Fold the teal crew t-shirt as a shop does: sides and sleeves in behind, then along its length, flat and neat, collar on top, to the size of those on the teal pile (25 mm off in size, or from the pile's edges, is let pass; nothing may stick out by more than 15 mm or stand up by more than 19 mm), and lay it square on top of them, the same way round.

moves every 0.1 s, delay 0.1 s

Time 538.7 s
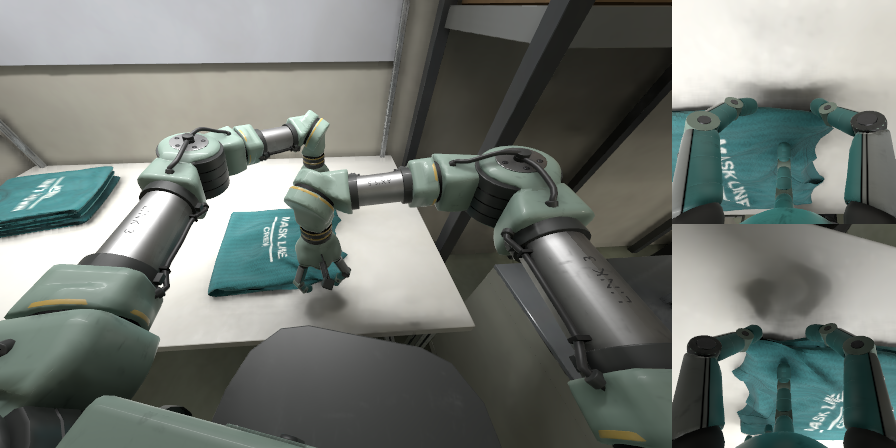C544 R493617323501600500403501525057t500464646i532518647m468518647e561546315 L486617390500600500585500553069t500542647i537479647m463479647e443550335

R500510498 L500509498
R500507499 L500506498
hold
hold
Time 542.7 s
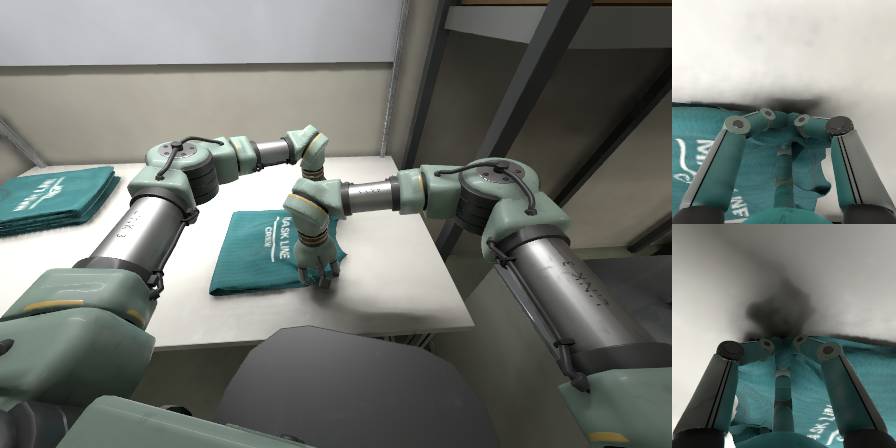C544 R491622328500600500403500524000t500492642i505500642m495501641e559550316 L486621384500600500585500553003t500510642i507502640m490495642e437552334

R501501502t500516490i478490483m520490485 L501503495i474509480m529516478
R500502503t500518488i476489480m522489482 L500502495t500480487
Rt500520487i473487478m524488480 L500502495
R500501502t500521486i472487476m525487478 L500502494i473509479m528516477
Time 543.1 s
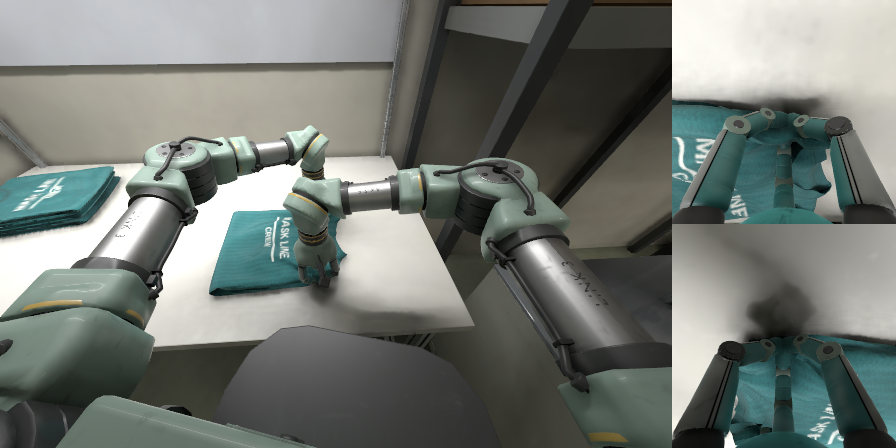C544 R491622329500600500403500524000t500492643i506500642m495501641e558550316 L486621383500600500585500553003t500509642i507502640m490495642e436552334

R500501502t500521485i472486475m526487477 Lm529516477
Rt500522485i471486474 L500503496t500479486
R501502501 L500503497
hold
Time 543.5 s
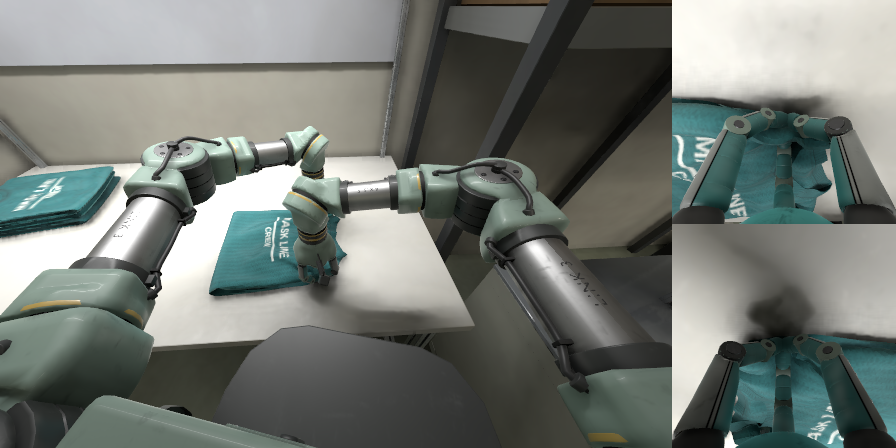C544 R491622330500600500403500524000t500492643i506500642m496501641e558550316 L486621382500600500585500553003t500509642i507502640m490494642e436552334

Rm526486477 L500502497
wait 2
R501499500 L500500498
R501497500 L500498498
R500492500 L500494498
R500487500 L500489498
R500483499 L499484498
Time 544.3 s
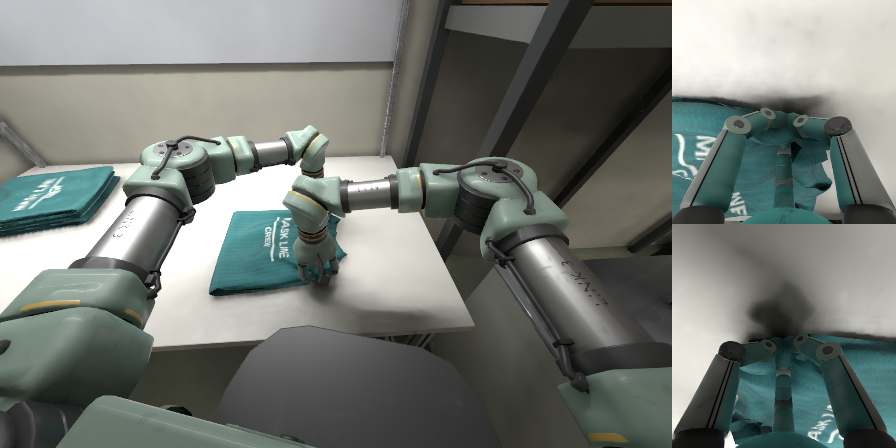C544 R491621330500600500403500524000t500492643i506501642m496501641e558549315 L486621382500600500585500553003t500509642i507502641m490494642e435551334

R500481498 L499481498i473510478
R500480498 L500481498m529517476
R500481499 L500483498
R500485499 L500486498
